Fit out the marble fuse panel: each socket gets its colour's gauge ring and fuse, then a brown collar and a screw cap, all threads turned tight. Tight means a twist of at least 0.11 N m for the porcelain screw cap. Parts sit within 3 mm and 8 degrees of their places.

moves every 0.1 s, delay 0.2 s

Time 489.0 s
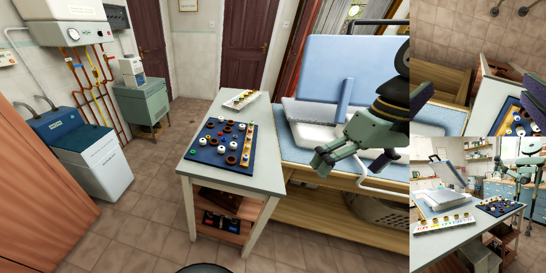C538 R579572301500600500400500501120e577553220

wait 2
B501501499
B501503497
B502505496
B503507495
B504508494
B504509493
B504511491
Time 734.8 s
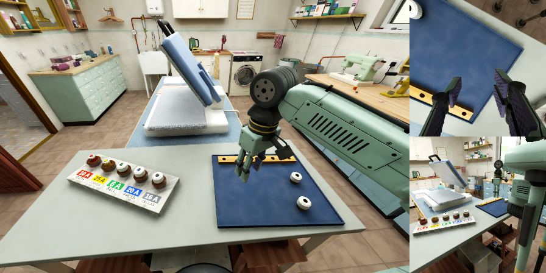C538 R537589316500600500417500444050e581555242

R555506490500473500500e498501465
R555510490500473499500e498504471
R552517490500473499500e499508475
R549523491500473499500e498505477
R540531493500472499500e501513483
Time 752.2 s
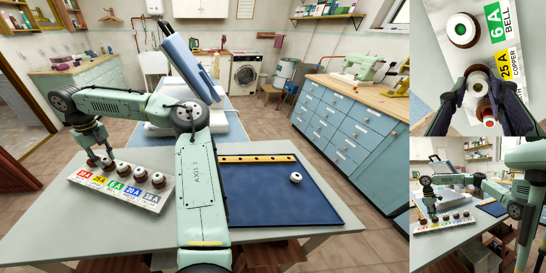C538 R401607348500600500420500441034e489552325

R500500499500556500500
R499500499500556500500e499500500
R499500499500556500500
R499500500500557500500
R499500500500558500500e499502501
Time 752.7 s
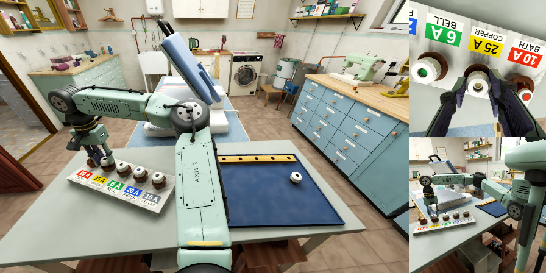C538 R401607348500600500407500538034e489553325

R499500500500556500500
R499500500500557500500
R500500500500554500510e499491496
R500500500500535500509
hold
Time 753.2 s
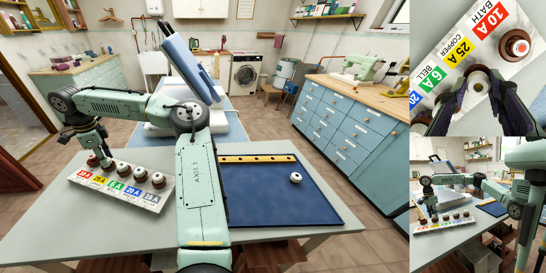C538 R401607348500600500483500599034e489552325

hold
R500500500500500500500
hold
hold
R500500500500477500500
R500500500500455500500e500507503
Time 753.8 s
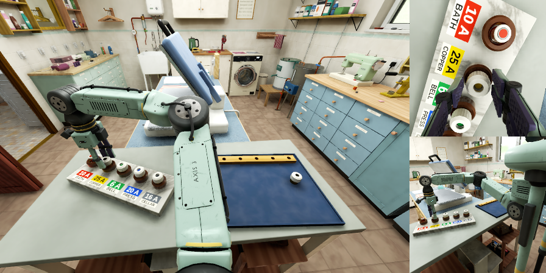C538 R401607348500600500495500600043e488551324

R500500500500445500500
R500500501500445500500
R500500500500444500500e499510504
R500500500500444500500
R500500500500444500500e500507502
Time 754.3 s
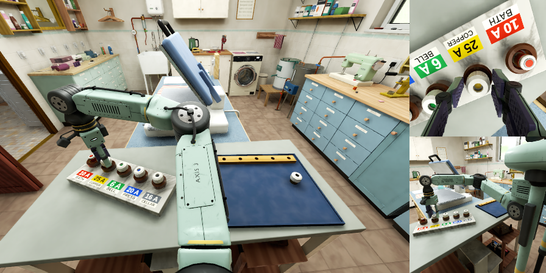C538 R401607348500600500418500557043e489556326

R500501500500444500500
R500500500500445500500
R500500500500443499500e498508502
R500500500500444500500
R500500500500444500500e500505501
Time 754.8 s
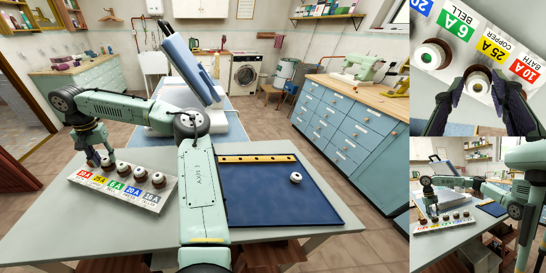C538 R401607348500600500408500460043e488561328

R500501500500445500500
R499500500501444500500
R499500500500444500500e499506501
R500500500500443500500
R500499500500445500500
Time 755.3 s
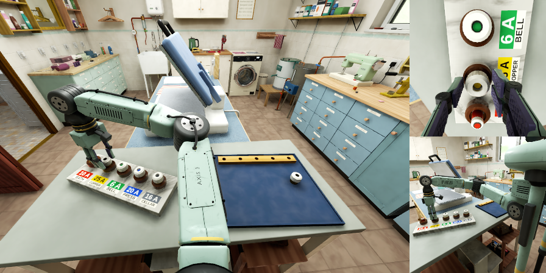C538 R401607348500600500485500401043e488565329

R500500500500444500500e499505501
R500501500500444500500e500499500
R500500500500444500500e502491498
R501500500500444500500
R501500500501444500500e502500500
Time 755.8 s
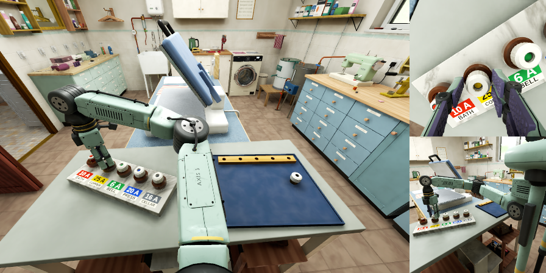C538 R401607348500600500576500435043e487565329

R500500500500445500500
R500500500500444500500e499504501
R499500500500445500500e499501500
R500500500500445500500e502491498
R500500500500444500500
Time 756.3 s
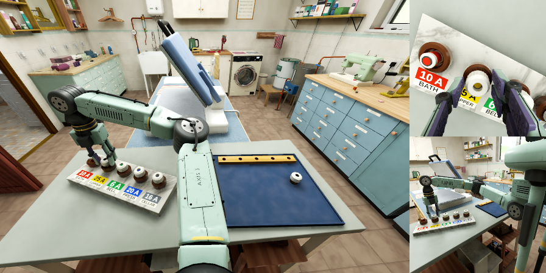C538 R401607348500600500595500530043e487566329

R500500500500447500486e501500500
R500501500500462500500
R500500500500479500500
R500499500500491500500
hold
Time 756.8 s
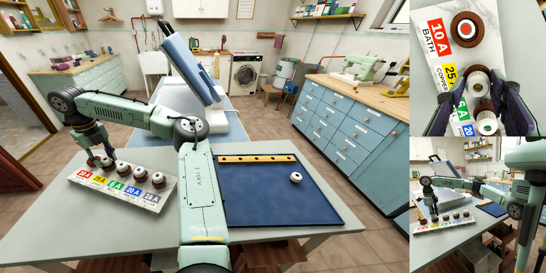C538 R401607348500600500548500588035e487566329

hold
R500500500500500500494
hold
hold
R500500500500522500500
R500500500500544500500e501495499
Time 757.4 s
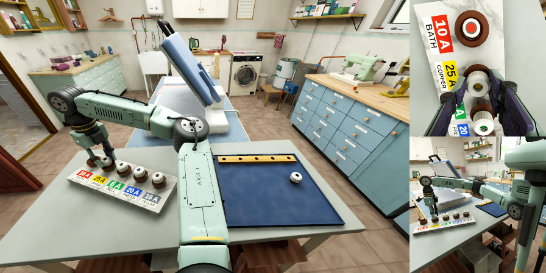C538 R401607348500600500545500589034e487566329

R500500500500554500500
R500500500500554500500e502492498
R500500500500555500500
R500500500500555500500e501492498
R500500500500556500500
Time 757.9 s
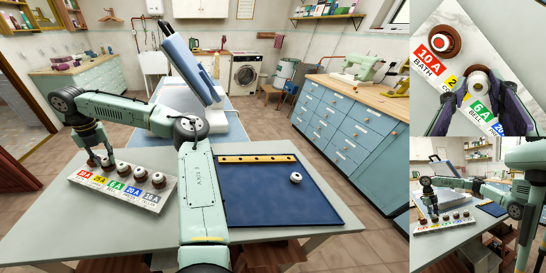C538 R401607348500600500595500531034e488563328

R500500500500556500500e501492498
R500500500500554500500
R500500500500554500500e501492498
R500500500500555500500
R500500499500555500500e501489497
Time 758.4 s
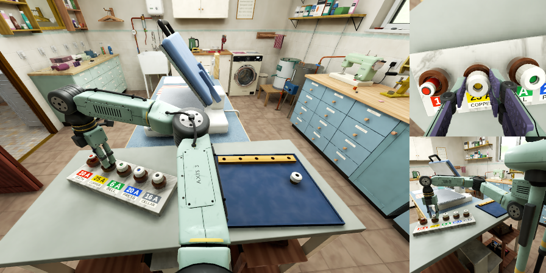C538 R401607348500600500578500437034e488560327

R500500499500555500500
R500500499500554500500e501489496
R500500499500555500500
R500500499500554500500e500489496
R500500499500555500500e500499500
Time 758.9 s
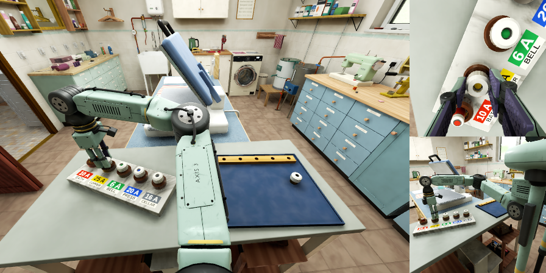C538 R401607348500600500490500400034e488554326

R500500499500555500500
R500500499500554500500
R500500499500554500500e499499500
R500500499500554500500
R500500499500554500500
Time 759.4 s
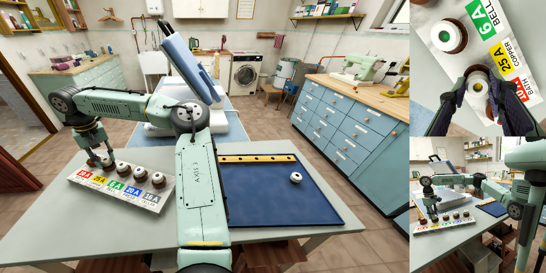C538 R401608348500600500407500463034e489554325

R500500499500555500500
R499500500500554500500e499506502
R499500500500554500500
R499500500500553500500
R500500500500549500500e499490496
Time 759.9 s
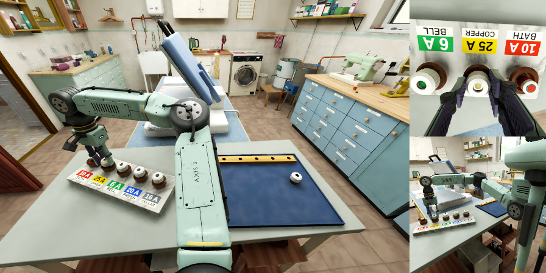C538 R401608348500600500417500556034e489554326

R500500500500541500500
R501500501500533500500
R501500500500525500500
R500500500500514500500
R499500500500506500500
